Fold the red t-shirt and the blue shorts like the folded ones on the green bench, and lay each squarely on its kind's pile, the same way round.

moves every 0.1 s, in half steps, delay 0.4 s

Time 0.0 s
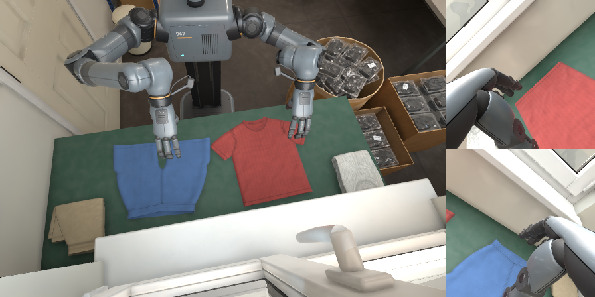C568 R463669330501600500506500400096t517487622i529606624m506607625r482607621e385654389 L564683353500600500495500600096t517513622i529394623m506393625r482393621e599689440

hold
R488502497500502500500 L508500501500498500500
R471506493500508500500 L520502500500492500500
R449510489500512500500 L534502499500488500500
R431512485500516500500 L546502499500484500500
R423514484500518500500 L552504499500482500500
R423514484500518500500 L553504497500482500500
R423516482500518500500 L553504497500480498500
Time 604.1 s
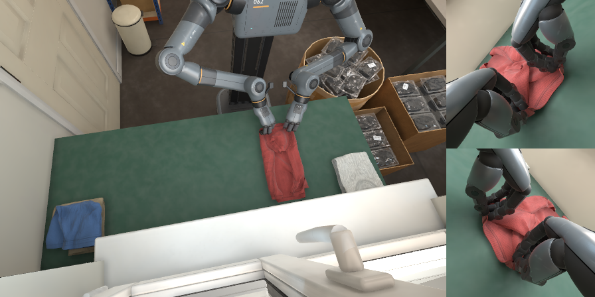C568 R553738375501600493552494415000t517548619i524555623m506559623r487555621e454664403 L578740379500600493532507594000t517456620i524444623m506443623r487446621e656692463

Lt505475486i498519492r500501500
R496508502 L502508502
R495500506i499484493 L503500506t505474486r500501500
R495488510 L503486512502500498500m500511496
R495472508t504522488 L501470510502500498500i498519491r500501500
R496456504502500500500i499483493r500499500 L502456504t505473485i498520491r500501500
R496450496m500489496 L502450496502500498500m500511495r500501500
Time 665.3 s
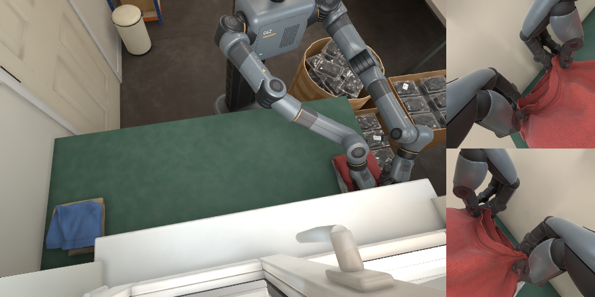C568 R639728304508599491553488416000t518541622i524557625m506558626r487549621e545672376 L666729309497599489519512598000t517455620i525441625m506444624r487450621e648685423

R501496492496500498500t499476501m500512500r499508498 L501498492496500500500i501486501m500489501r499491499
R501498492496500500500t500491500i501506500m500505500r499506499 L503496492496500500500t500509500i500495500r499493499
R501498490496500500500t500499500 L503496490496500500500t500504500
R501496490494500499500t500503500 L503498490496500500500i500501500
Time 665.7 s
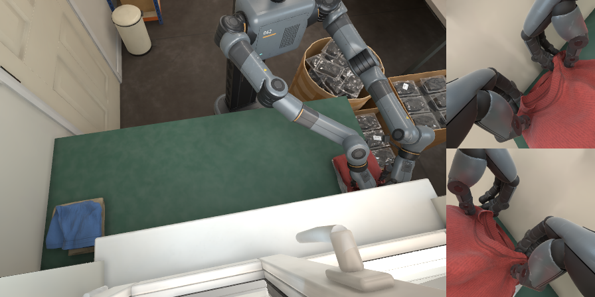C568 R639728302507599490554488417030t517524623i526571624m506571624r485570622e547672377 L667729308497599488519512597030t517475623i526428624m506428624r485431622e647683421

R499496488i500499500 L503498490496500498500t499500500
R499496490496500500500 L505494490494500497500
R499494492494500497500 L505494492t500498500
R499492494 L503492494498500500500
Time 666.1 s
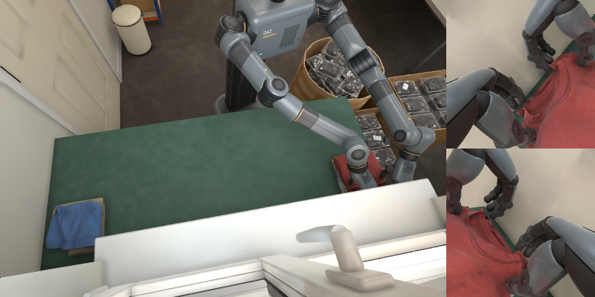C568 R640727300508599487554485417044t517516623i526577624m506576624r485576621e548673377 L667728306497599485519515597044t517485624i526424624m506424625r485424621e645681420

R497490494 L501488494498500500500
R498482498e497480494 L502482498
R498474504e485476486 L503474506
R495466514502500502500 L501466514502500500500
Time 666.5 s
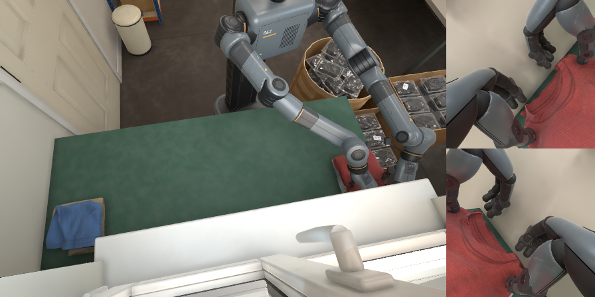C568 R639726298509598484554482418043t517517623i526576624m506576624r485576621e548673377 L668727304498598483519517597043t517483624i526424625m506424625r485424621e644679418

R490462521504500502500 L498460522504500500500
R487458531506500501500 L495458532504500500500
R484460539506500501500 L494460542504500502500
R483464547506500501500 L493466550506500503500e545516549
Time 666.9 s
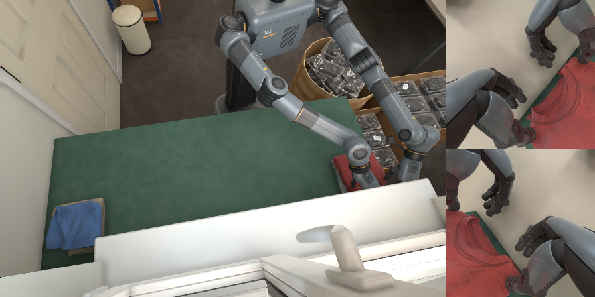C568 R639721299508598484554482418043t517517623i526576624m506576624r485576621e545668375 L669721305498598483519517597042t517483624i526424625m506424625r485424621e647680420

R483472549 L491472551e542516544
R484482543506500501500 L492480543506500501500
R489490531 L495488532
R494496516504500502500 L496494516
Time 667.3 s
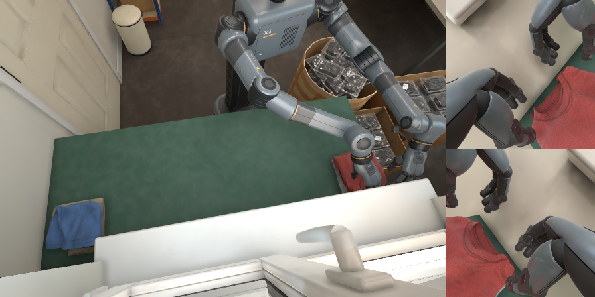C568 R636712307508599488554485417043t517517623i526576624m506576624r485576621e534662369 L667713314498599486519514597042t517483624i526424625m506424625r485424621e656684429

L499500506502502502500
hold
hold
R500504496502500500500 L494506503502500500500
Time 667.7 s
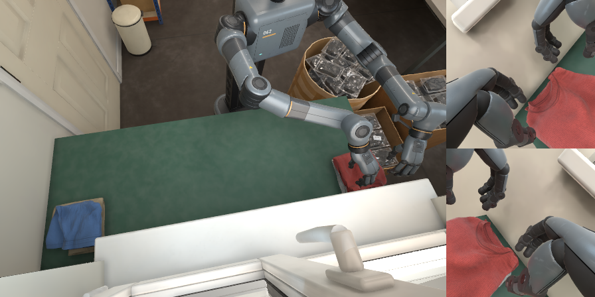C568 R633709314507599490554488417043t517517623i526576624m506576624r485576621e529660367 L666710321498599488519512598042t517483624i526424625m506424625r485424621e661687435

R503510490 L491510509504500500500
R505516486504502500500 L488518515504500500500
R505520486506502501500 L488522517506500501500
R505524488506502501500 L488526515
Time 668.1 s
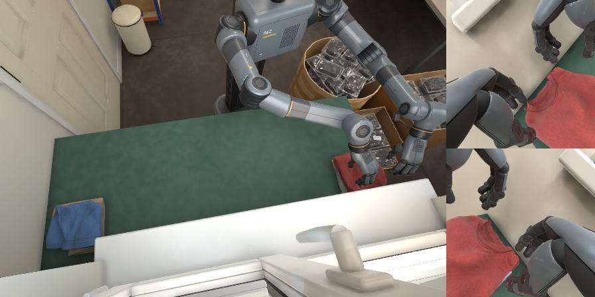C568 R633709314507599491554489417043t517517623i526576624m506576624r485576621e530660368 L666710322497599489519511598042t517483624i526424625m506424625r485424621e661687435

R505524488504502500500 L491526511504500500500
R507526491 L493530509
R505526492 L495532508
R503528494 L497532506
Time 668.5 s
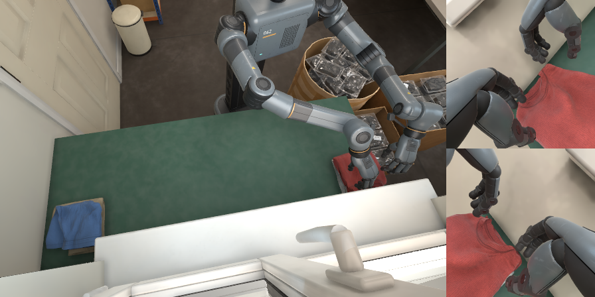C568 R634714311506600495553493415043t517517623i526576624m506576624r485576621e534663369 L663715325496600493519508598042t517483624i526424625m506424625r485424621e661690438

R502530496e510510505 L498532504
R502532496 L498530500
R500530496 L500528500
R500532498 L500528502
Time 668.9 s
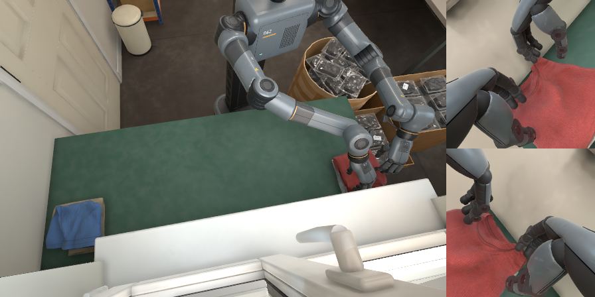C568 R635720309506600496553493415043t517517623i526576624m506576624r485576621e537666370 L662722327496600494519506598042t517483624i526424625m506424625r485424621e661693440

R500530498 L500524500
R500524498 L498520500
R500518500 L498514500
L500508500
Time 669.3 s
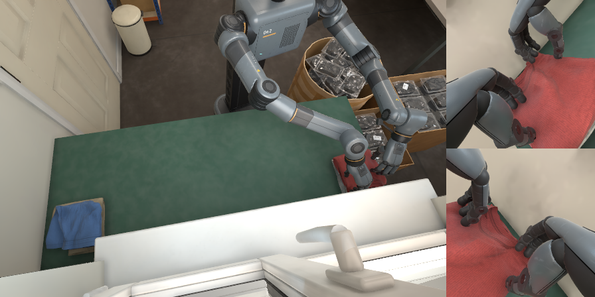C568 R636727308506600496553493415043t517517623i526576624m506576624r485576621e539669372 L662728327496600494519506598042t517483624i526424625m506424625r485424621e660695440

hold
Ri500500501
hold
Rt500500501
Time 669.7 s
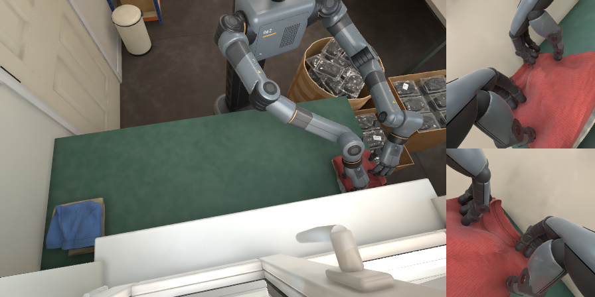C568 R636730308506600496553493415042t517517623i526576624m506576624r485576621e539671372 L662731327496600494519507598042t517482624i526424625m506424625r485424621e660696441

hold
Lt499500500
Rm500500501
hold
R500504500 L500504500
Rt500500499i500500499
Lt501501500i500499500m500500499
hold
L500504500
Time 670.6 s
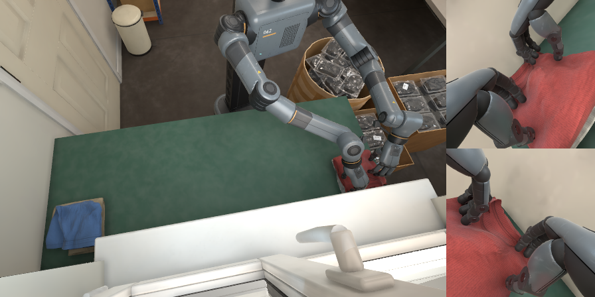C568 R636731308506600496552493415042t517518624i526576625m506576625r485576621e539671372 L662731327496600494519507598042t516482624i526424625m506424625r485424621e660696441

Rm500500499
R500504498 Lm500500501
Rt499499500
Li500501500
hold
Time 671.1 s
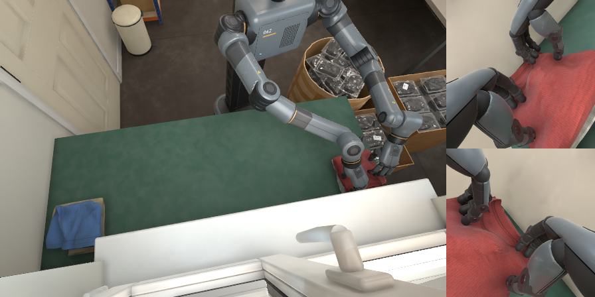C568 R636731308506600496553493415042t517518623i526576624m506576625r485576621e539671372 L662731327496600494519507598042t517482624i526423625m506424624r485424621e660696441

Rt500499501i500500501
R500500500 L500500498
R500492500 L500492498
R500480498m500500501 L502484500
R500470498 L502472500500498502500
R500462500t500501500 L502464500
R500458504 L502460502
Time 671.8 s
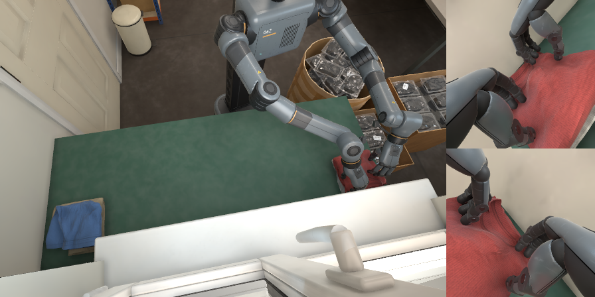C568 R636731308506600496553493415043t517517624i526576625m506576624r485576621e539671372 L662731327496600494519507598042t517482624i526424625m506424625r485424621e660696441

R497456506 L502458504
R495460510 L502460504
R495462514 L502462502
R494466518 L504466502498500500500
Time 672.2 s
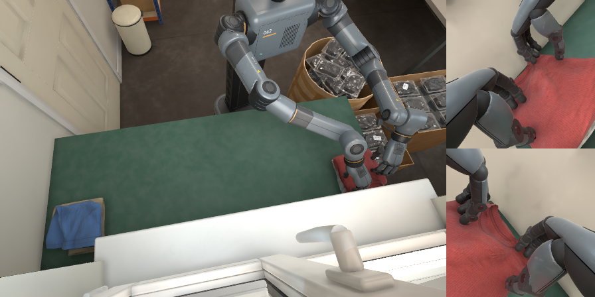C568 R636724308506600496553493415043t517517624i526576625m506576625r485576621e538668371 L662725327495600494518507598042t517483624i526424625m506424625r485424621e661694440

R492470523498498500500 L504468500
R489474529496498500500 L504472500496500500500
R487476529496498500500e469480489 L506474499
R489482525 L506482499498500500500
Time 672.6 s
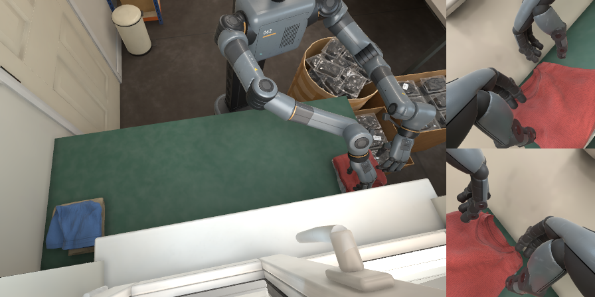C568 R635715310506600496553493415042t517517624i526576625m506576625r485576621e534664369 L663716328495600494518507598042t517483624i526424625m506424625r485424621e662691440

R494490520 L504488498498500500500
R497496512500500500500 L502494500
hold
hold
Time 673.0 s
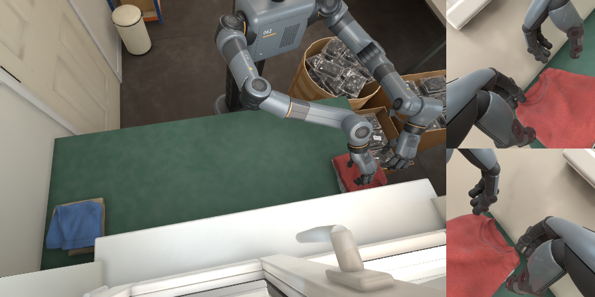C568 R632709316507599493554490416042t517517624i526576625m506576625r485576621e528660367 L664710327496600491518509598042t517483624i526424625m506424625r485424621e663689440

hold
R493500507500498500500 L499506490
R484498515500496500500 L496512481
R474498519502494500500 L495516473502500498500
